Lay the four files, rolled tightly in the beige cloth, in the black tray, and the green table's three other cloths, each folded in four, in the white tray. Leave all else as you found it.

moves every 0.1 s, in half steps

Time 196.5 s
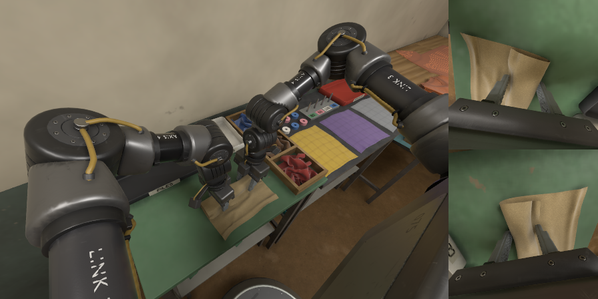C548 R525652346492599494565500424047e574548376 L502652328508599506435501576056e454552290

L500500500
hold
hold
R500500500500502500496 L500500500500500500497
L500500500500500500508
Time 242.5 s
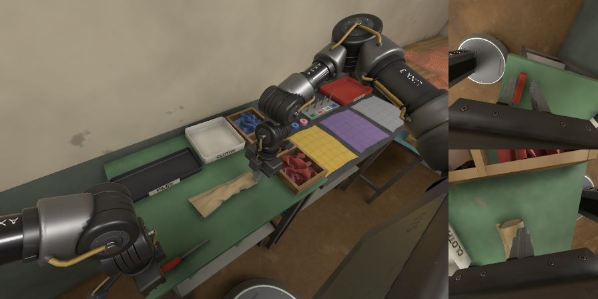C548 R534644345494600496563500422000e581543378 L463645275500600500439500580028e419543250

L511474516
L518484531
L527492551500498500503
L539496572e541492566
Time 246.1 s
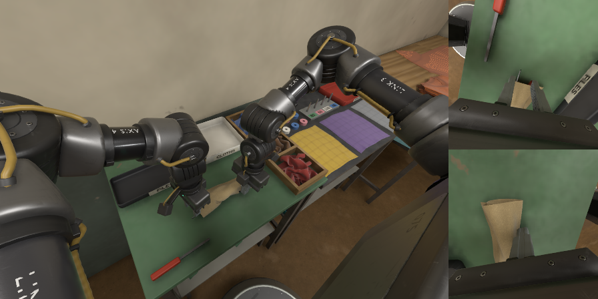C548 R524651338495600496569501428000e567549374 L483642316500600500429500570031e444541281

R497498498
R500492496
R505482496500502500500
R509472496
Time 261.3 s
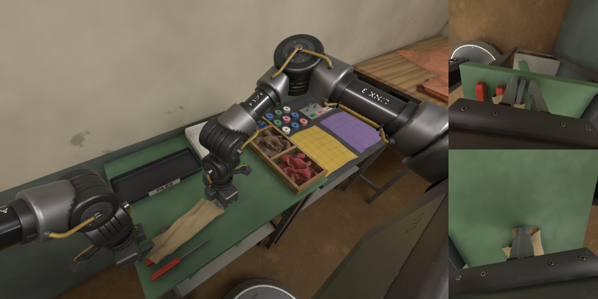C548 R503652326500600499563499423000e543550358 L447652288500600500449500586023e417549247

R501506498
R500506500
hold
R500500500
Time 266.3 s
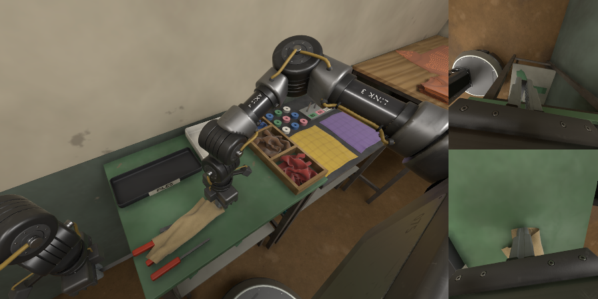C548 R503652325500600500563500423000e542550358 L427652276500600500449500586009e410551226

L490498494
L478498486
L467498477
L461498475
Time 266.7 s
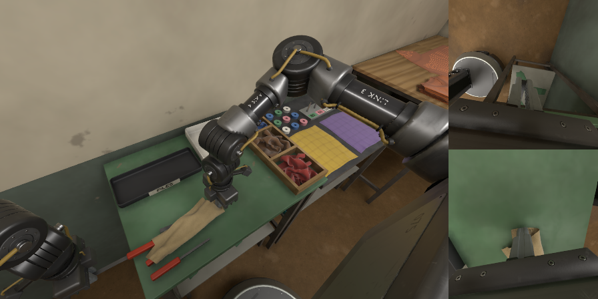C548 R503652325500600500563500423000e543550358 L423652273500600500449500586009e409551222

L466498483
L475498494
L479498510
L480498523
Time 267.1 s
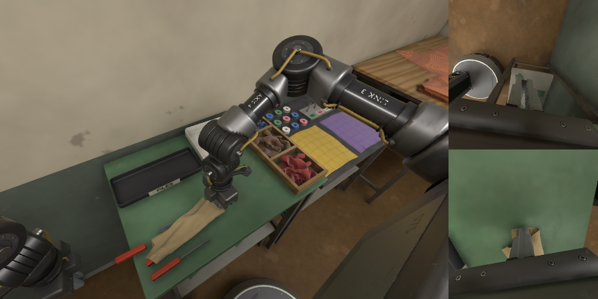C548 R503652325500600501563500423000e543550358 L417651271500600500449500586009e409551220

L478498531
L475500536501498498500
L478500538e506494535
L482500539502496501500e506496535
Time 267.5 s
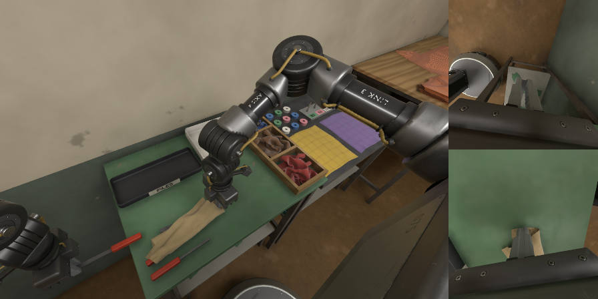C548 R503652325500600501563500423000e542550358 L412651278501600500448501586009e410551226

L494498546
L504498553500496500500
L514500556500496500500
L521500556
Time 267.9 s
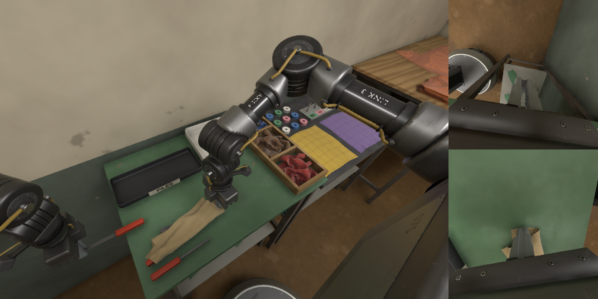C548 R503652325500600501563500423000e542550358 L412651289500600500446500584009e412551236

L528500549500498500500
L535498539
L543498537
L548500536
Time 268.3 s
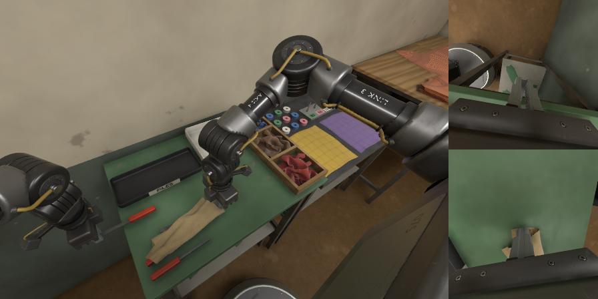C548 R503652325500600501563500423000e542550358 L419651298500600500445500584009e415552245

L550500537e520500543
L551500540e520498543
L549500538e521498542
L543500532e518502535
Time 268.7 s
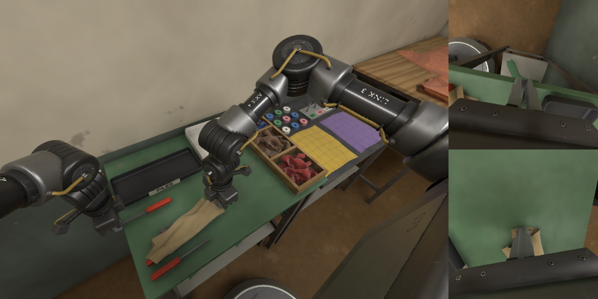C548 R503652326500600500563500423000e542550358 L430651306500600500445500584009e420552254

L534500524
L521500518
L512502510
L507502504
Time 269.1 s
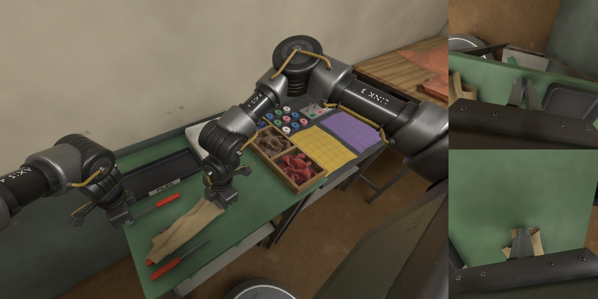C548 R503652325500600500563500423000e542550358 L435652310500600500445500584009e422553258

L505502503
L503504502
hold
hold
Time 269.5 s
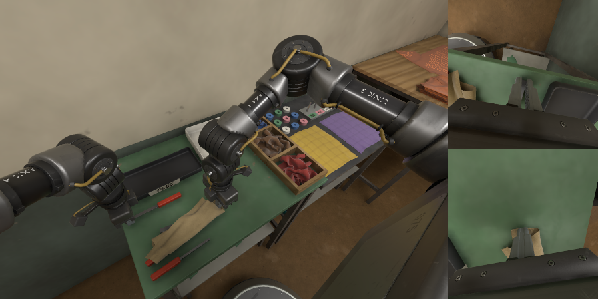C548 R503652325500600500563500423000e542550358 L436652311500600500445500584009e422554259

hold
L500498500500500500509
L500498500500500500510
L500498500500500500507
L500500500500500500505
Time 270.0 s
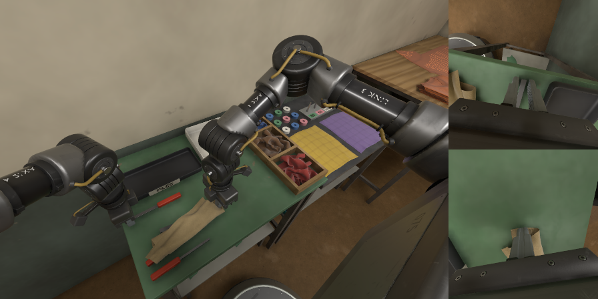C548 R503652325500600500563500423000e542550358 L435652311500600500445500584018e422553259

L500500500
L498496496500500500510
L487482480
L480472461
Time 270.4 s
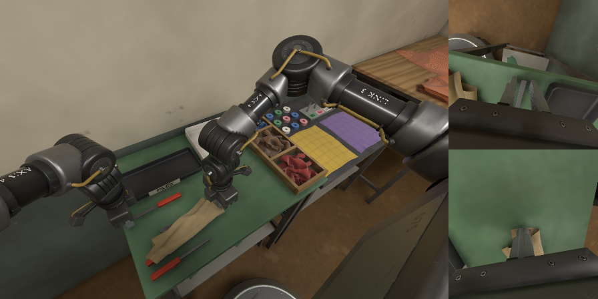C548 R503652326500600500563500423000e542550358 L434651309500600500445500584026e421552257

L491476447500498500500
L509486437500496500500
L531494425500494500500
L544498419500492500500e482494450
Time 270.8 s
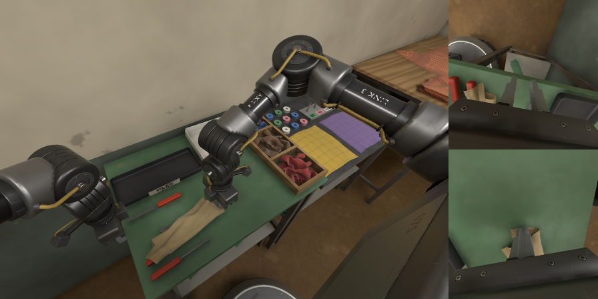C548 R503652325500600500563500423000e542550358 L436647296500600500443500582026e416550246

L548498421500492500500
L547500430498492499500
L546506446498494499500
L544516461498494499500
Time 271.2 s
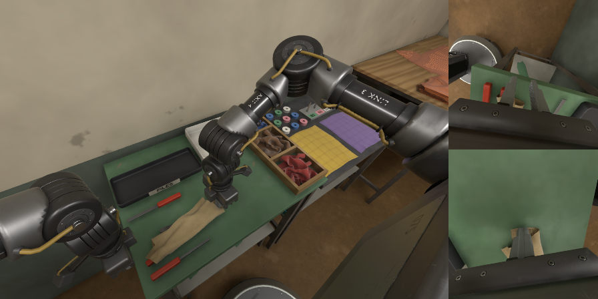C548 R503652325500600501563500423000e543550358 L445647281500600501439499579026e413550238

L537518476
L529518485500496500500
L517510492
L507504497
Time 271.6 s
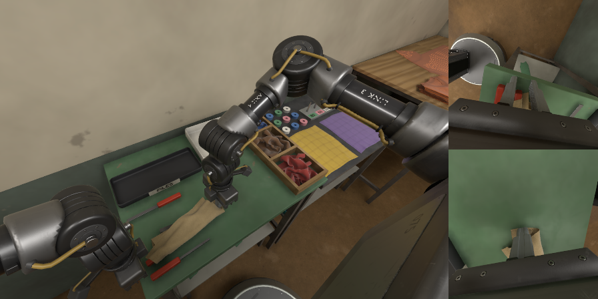C548 R503652325500600500563500423000e543550358 L451651278500600501436499577026e413553240

hold
hold
L505500503
L512500508498500499497
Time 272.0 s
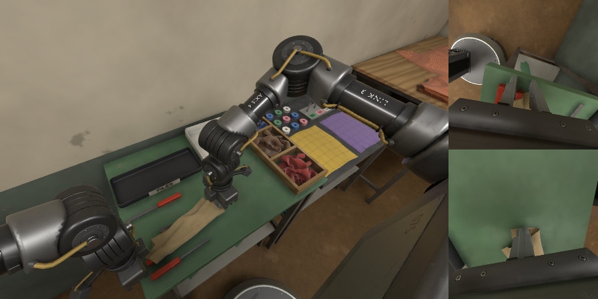C548 R503652325500600501563500423000e543550358 L452651278500600500436500577026e414553240

L517502511498498499500
L519502512
L513502509
L508500505
